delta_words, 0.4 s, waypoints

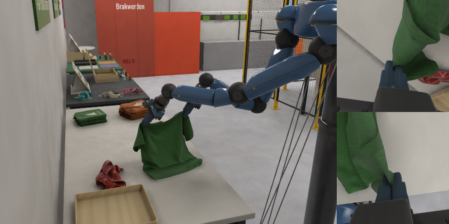R 86 539 1606, -47 87 15, -41 -36 84, 6. L -117 541 1486, -54 79 29, 34 52 -78, 3. Base. Camera 800, 0 31 95, 100 0 0

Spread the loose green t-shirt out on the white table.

R right 1 up 1 near 2 close 6 L right 1 up 1 near 3 tipaway 0 open 2 B500500500
